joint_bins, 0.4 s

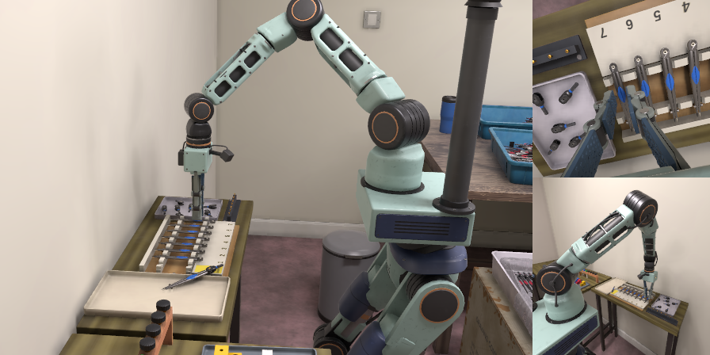R joints 46 49 42 103 -46 46 22, 513 -124 854, 1 0 -100, 3 100 0, 18. Torso joints 369. Base. Camera 300 1355 1471, 2 -94 -33, -100 -3 4

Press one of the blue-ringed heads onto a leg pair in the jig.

139 109 121 133 145 122 189 33 128 128 128 128
